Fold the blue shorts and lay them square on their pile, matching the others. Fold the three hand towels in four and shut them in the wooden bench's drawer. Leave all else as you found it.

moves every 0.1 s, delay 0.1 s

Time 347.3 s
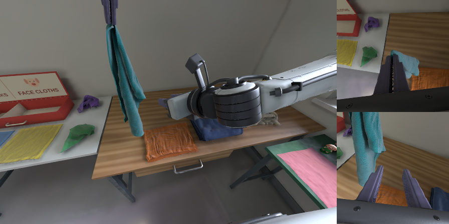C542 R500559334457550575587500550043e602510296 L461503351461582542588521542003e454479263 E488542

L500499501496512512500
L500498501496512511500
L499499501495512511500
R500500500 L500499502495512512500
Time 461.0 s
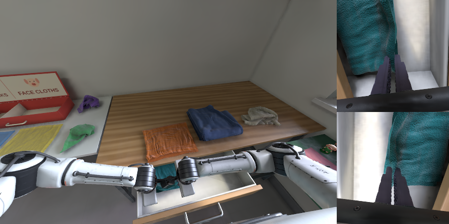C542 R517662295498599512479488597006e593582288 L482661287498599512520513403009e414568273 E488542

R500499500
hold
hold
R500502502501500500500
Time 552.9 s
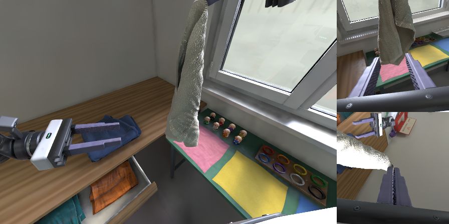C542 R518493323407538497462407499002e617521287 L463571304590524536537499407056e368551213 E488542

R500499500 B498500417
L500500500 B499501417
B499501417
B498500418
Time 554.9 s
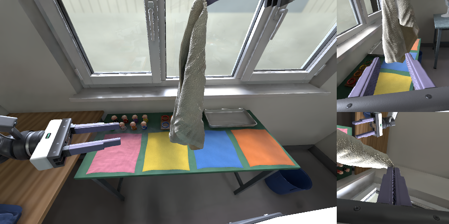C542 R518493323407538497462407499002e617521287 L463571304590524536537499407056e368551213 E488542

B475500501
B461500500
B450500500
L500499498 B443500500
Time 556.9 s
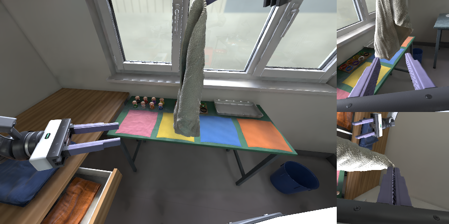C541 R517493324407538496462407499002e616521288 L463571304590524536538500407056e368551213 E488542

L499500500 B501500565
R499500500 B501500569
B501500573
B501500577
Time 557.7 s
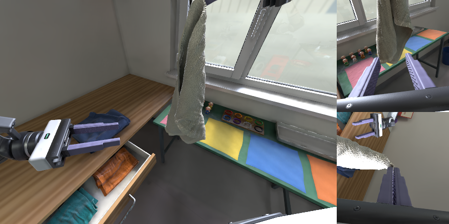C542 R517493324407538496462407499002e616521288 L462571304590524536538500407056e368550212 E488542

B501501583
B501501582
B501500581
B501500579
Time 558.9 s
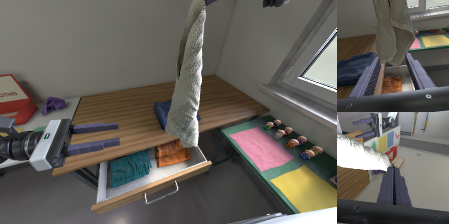C542 R517493324407538496462407498002e617521288 L462571304590524536538500407056e368550212 E488542

B500500536
R501499499 L501500500 B500500529
B500500522
B500500514
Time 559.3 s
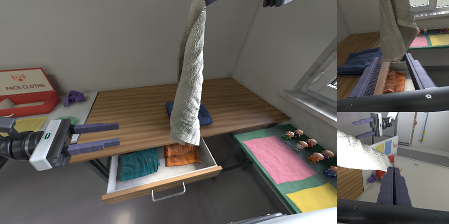C541 R517493324407538497462407498002e617521288 L463571304590524536538500407056e368551213 E488542

R501500500 L501500500 B500500506
R501500500 B507500501
B519500500
B531500500
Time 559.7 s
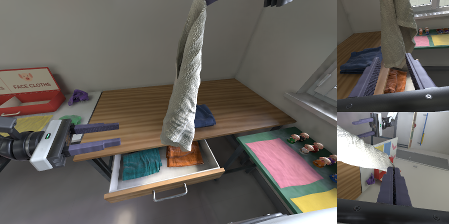C541 R518493324407537497463407498002e616521289 L463571304590524537538500407056e368551214 E488542

B534500500
B526500500
hold
hold
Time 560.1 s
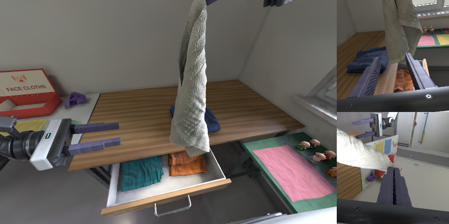C542 R517493324407538496462407499002e617521287 L463571304590524536537499407056e368551212 E488542

R501498496501501500500
hold
hold
hold
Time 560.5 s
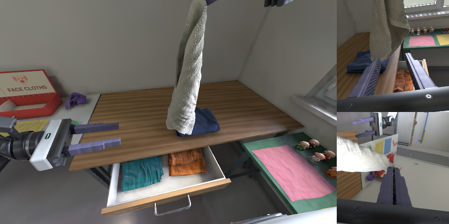C542 R518493324407538497462407498002e617521287 L463571304590524536538499407056e368551213 E488542

hold
hold
hold
hold
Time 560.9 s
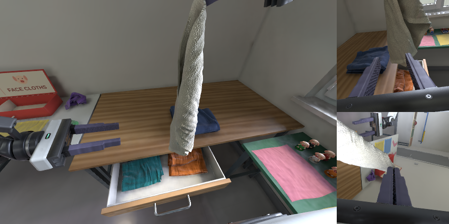C542 R518493324407538497462407498002e617521287 L463571304590524536538500407056e368551213 E488542

hold
hold
hold
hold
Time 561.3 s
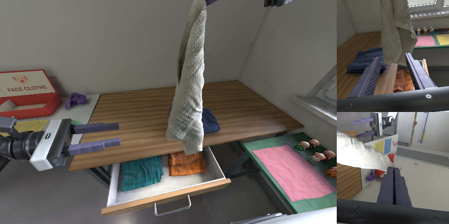C542 R517493324407538497462407498002e617521287 L463571304590524536538500407056e368551213 E488542

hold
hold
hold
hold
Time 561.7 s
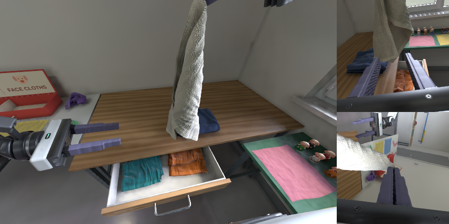C542 R517493324407538497462407498002e617521288 L463571304590524536538500407056e368551213 E488542

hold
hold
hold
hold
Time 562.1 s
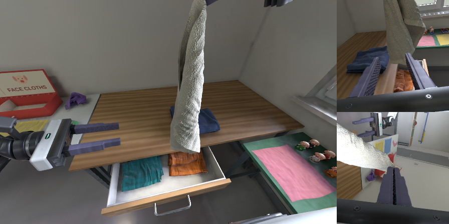C542 R517493324407538497462407498002e617521288 L463571304590524536538500407056e368551213 E488542

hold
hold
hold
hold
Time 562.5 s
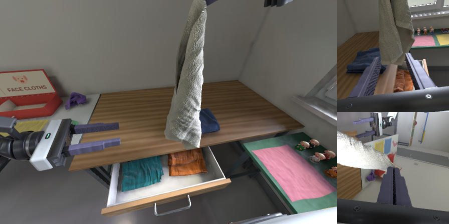C542 R517493324407538497462407498002e617521288 L463571304590524536538500407056e368551213 E488542

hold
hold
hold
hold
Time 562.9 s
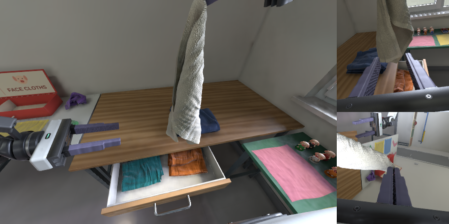C542 R517493324407538497462407498002e617521288 L463571304590524536538500407056e368551213 E488542

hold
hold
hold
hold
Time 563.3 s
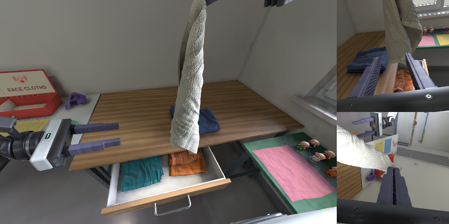C542 R518493324407538497462407498002e617521288 L463571304590524536538500407056e368551213 E488542

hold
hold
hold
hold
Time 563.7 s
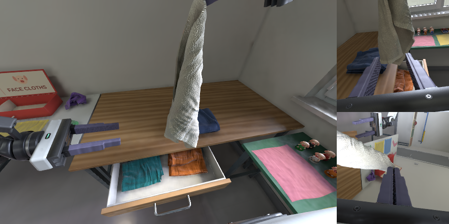C542 R517493324407538497462407498002e617521288 L463571304590524536538500407056e368551213 E488542

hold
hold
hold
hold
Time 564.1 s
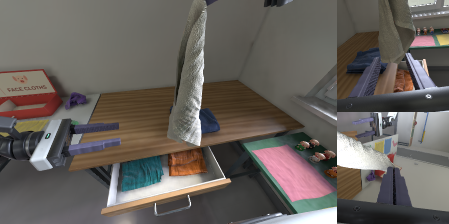C542 R517493324407538497462407498002e617521288 L463571304590524536538500407056e368551213 E488542

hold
R493500505500502500500 L495502500
R486501511500504499500 L489504499500500501500
R478501515500507498500 L482506498499500502500
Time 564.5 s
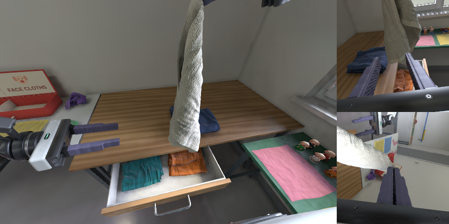C542 R515493326408538500462408500002e615520289 L460572304590525536538500407056e368550212 E488542

R473500519500509499500 L478508498499501503500
R471501520500509499500 L477508497499501503500
R471501521500509498500 L477508498499500503500
R471501521500510498500e484486508 L477508498499500503500
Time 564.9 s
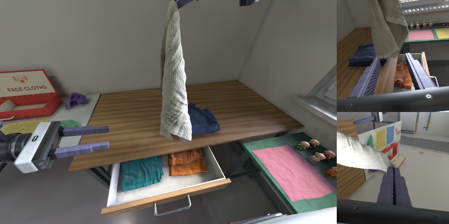C542 R502494334409541511459409505002e608516294 L451575303589529535537500407056e367547208 E488542

R471501521500510499500e484486507 L478509498499501503500
R472502521500510499500e483487507 L480509499499501503500
R473503522500509498500 L482509501499500503500
R474504522500508497500 L483510502499500503500
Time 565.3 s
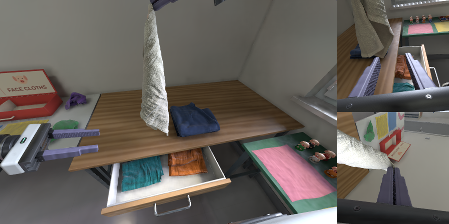C542 R490495344413543524458410511002e600510297 L442579303588533534536500407056e367546207 E488542

R474504522499507497500 L485510502499499503500
R474505523499507498500 L488509502498499503500
R474505523499506498500 L489508502
R475506523499505497500e472489506 L489507502499500502500
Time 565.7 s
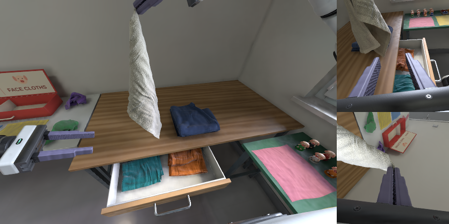C542 R478497354417547531456412517002e588506301 L436583304586537534537500407056e367546207 E488542

R475507523499505497500 L490508502499499503500
R476508522499506497500 L490508502499499503500
R476510522499506497500 L491509502499499503500
R476511522499506497500 L491510502499499503500
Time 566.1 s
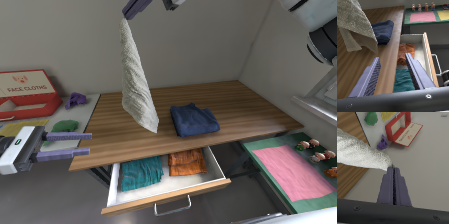C542 R468501364422552536453415522002e575503304 L432586304584541535538500407056e367546207 E488542

R478515522499507496500 L490512502499499503500
R485520517498508495500 L490514502498499504500
R493524511496508493500 L490516502498499505500
R503527503494505490500e485494497 L493516503498499504500
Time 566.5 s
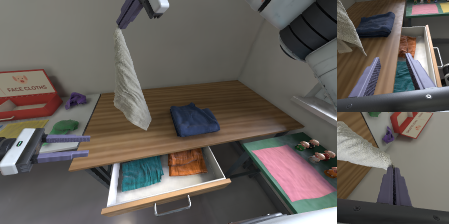C542 R461509371431559542449419531002e563502304 L427592305581547535539500408056e367547208 E488542

R510530496493503488500 L495515504498498504500
R515531492492502487500 L496514505499498504500
R518532491492501487500 L498514505499499503500
R519533491492501488500 L499514505498499503500
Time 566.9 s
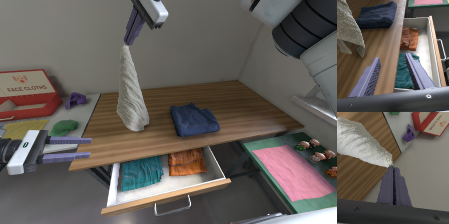C541 R466522369445575536437434541002e560501304 L426599307578552535541500409056e368550210 E488542

R519533490492501488500 L499513505499498503500
R519532489492501489500e500501501 L500511505499498502500
R519531488493500490500 L501511504499499501500
R519530488493500490500 L501510505
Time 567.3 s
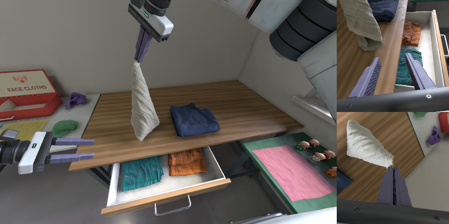C541 R476538363460587527427451548002e562502305 L426605310576555536543500410056e368552212 E488542

R519530487493500490500 L502509505500500502500
R518530486494500490500 L502508504
R519529486494500490500 L502508504499499501500
R519529486493500490500e502504501 L502508504499499501500e500500505
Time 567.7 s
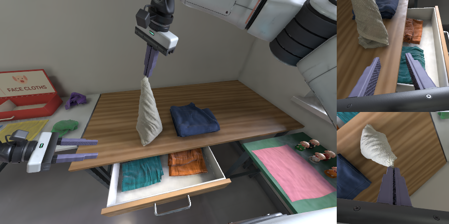C542 R483550358471594520422465552002e564505306 L426608311575556536543500410056e369554214 E488542

R518528487493500491500e502503501 L502508504
R515522490495500493500 L501506503
R510515492496500495500 L501504502
R505507496498500497500 L500502501500499501500
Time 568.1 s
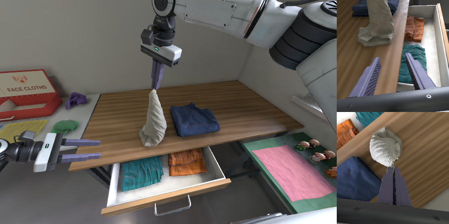C542 R489559354481597512419478554002e565507307 L427611313574557536544500410056e369555216 E488542

hold
R500500500 L500500500500500500500
R500500500
hold
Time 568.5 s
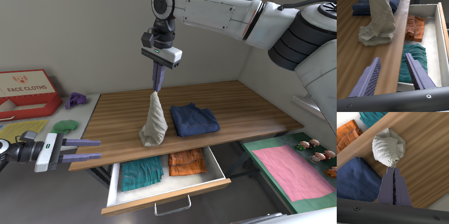C542 R490560353482598512419479554002e565507307 L427611313574557536544500410056e369555216 E488542

hold
hold
L500499499
R500500499
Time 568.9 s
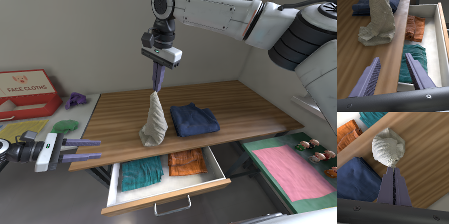C542 R490560353482598512419479554002e565507307 L427611313574557536544500410056e369555216 E488542

hold
hold
R500499500
hold
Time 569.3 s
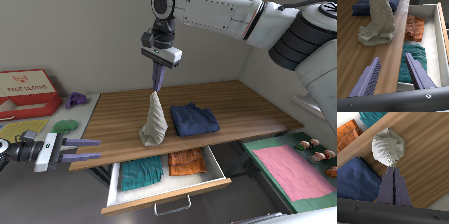C542 R490560353482598512419479554002e565507307 L427611313574557536544500410056e369554216 E488542

hold
hold
hold
R499493499501502501500 L501499501500499499500
R497485498502504502500 L502497503501498499500
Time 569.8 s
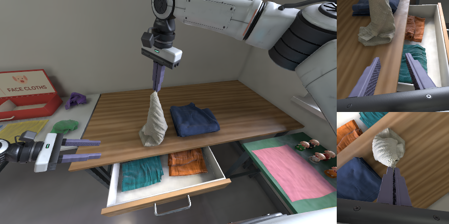C542 R489560353482598512419478554002e565507306 L427611313574557536544500410056e369554216 E488542

R496476496503506503500 L503496504502497498500
R496471496503507504500 L504496504502497497500
R496469496504507505500e506484492 L504496504501497497500
R496469496504508505500e506483491 L504495505502496497500
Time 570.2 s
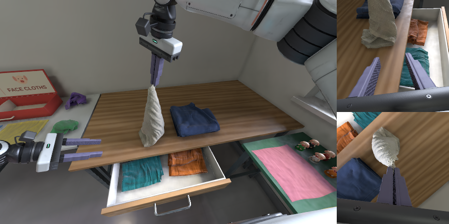C542 R488549352478596519425471560002e567501304 L429609314574554541548500412056e369555215 E488542

R495469495504508505500e504485492 L505494505502496497500
R495469495504508505500e503486492 L505495505502496497500
R495470495505508505500e504486491 L504495506502496497500
R495470494506508506500e506486490 L504495506502496497500
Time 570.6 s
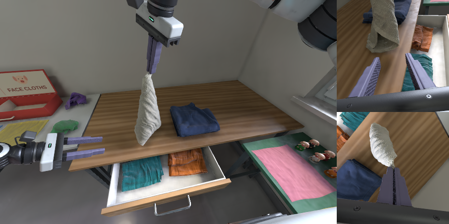C542 R486536350474592528436462566002e569495300 L431607317574549546553500415056e369555213 E488542

R496470494507508507500e508486490 L505494506502496497500
R496471494508508507500 L505495506502496497500
R496473494509507506500 L505495507502496497500
R496474493510507506500 L506495507502496497500
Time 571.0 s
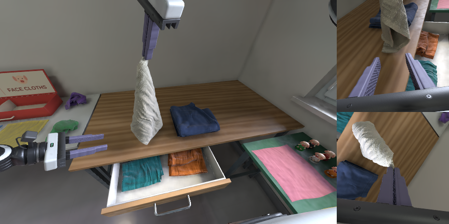C542 R484523347469586541448449568002e572489296 L433604319573544552558500419056e369555213 E488542

R497473493510507507500 L506495507502496498500
R497473493509507507500 L506495506502497498500
R497474493509507506500e503485486 L506496506501497498500
R496475493509507506500 L505496507501496498500
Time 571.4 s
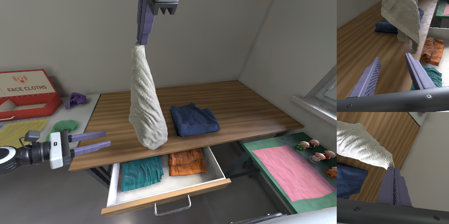C542 R482511344467576556461435565002e574483291 L435602322571540557563500422056e369556213 E488542

R497479493507506505500 L504496506502497498500
R498486496505504504500 L503497503501498498500
R499493499503502502500 L501499502
hold
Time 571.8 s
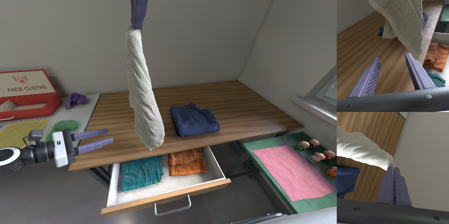C542 R481503342467568566470426561002e575480287 L437601324570538561566500425056e370557213 E488542

hold
hold
hold
hold
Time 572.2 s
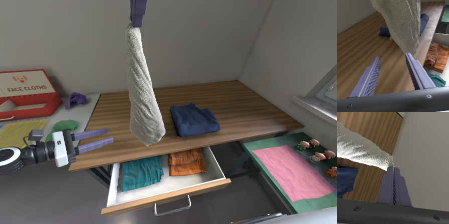C542 R481503342467567566470426560002e575480287 L437601325570538561566500425056e370557213 E488542

hold
hold
hold
hold
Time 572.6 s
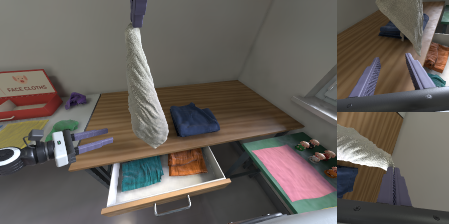C542 R481503342467567566470426560002e575480287 L437601325570538561566500425056e370557213 E488542

hold
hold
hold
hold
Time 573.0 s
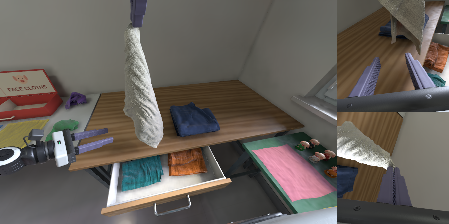C542 R481503342467567566470426560002e575480287 L437601325570538561566500425056e370557213 E488542

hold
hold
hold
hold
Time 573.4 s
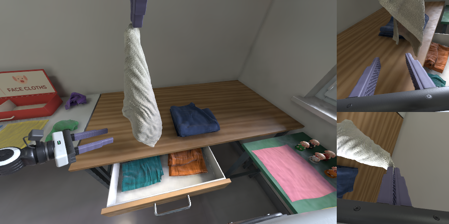C542 R481503342467567566470426560002e575480287 L437601325570538561566500425056e370557213 E488542

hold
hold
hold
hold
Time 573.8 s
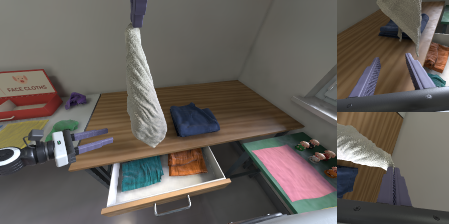C542 R481503342467567566470426560002e575480287 L437601325570538561566500425056e370557213 E488542

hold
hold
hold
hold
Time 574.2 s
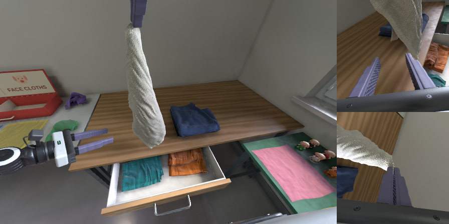C542 R481503342467567566470426560002e575480287 L437601325570538561566500425056e370557213 E488542

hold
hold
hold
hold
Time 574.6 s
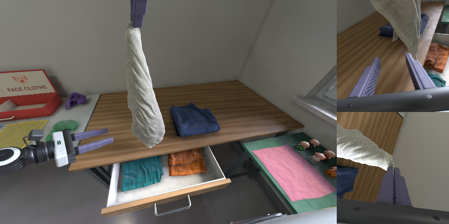C542 R481503342467567566470426560002e575480287 L437601325570538561566500425056e370557213 E488542

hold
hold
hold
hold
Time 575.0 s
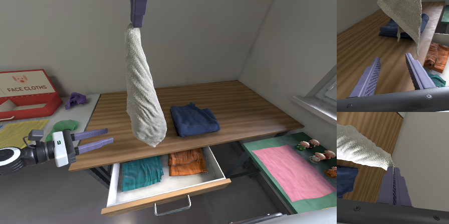C542 R481503342467567566470426560002e575480287 L437601325570538561566500425056e370557213 E488542

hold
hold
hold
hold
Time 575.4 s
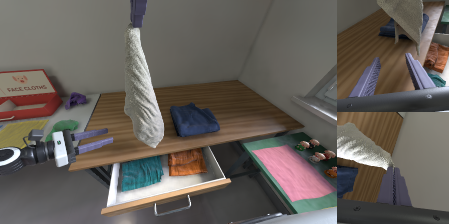C542 R481503342467567566470426560002e575480287 L437601325570538561566500425056e370557213 E488542

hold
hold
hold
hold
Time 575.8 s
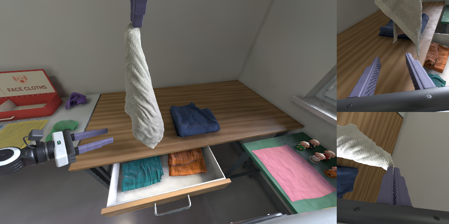C542 R481503342467567566470426560002e575480287 L437601325570538561566500425056e370557213 E488542

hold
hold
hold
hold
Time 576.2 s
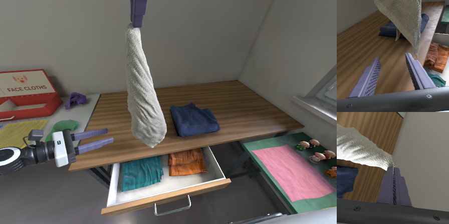C542 R481503342467567566470426560002e575480287 L437601325570538561566500425056e370557213 E488542

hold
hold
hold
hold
